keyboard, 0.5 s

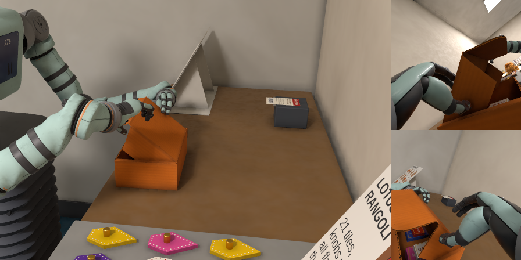R -137 376 951, 8 74 67, 75 -48 45, 48, tips 13 9 104, 18 70 106, 3 70 105. L -87 442 1177, -2 49 -87, -27 84 47, 38, tips 13 -14 104, 17 -67 106, 3 -64 105. Base. Camera 556, 1 38 92, 100 -2 0

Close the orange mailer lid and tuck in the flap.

R> a15 r16 w27 k9 e11 j16 z8 thumb 0 -4 0 index 0 3 0 middle 0 3 0 L> x2
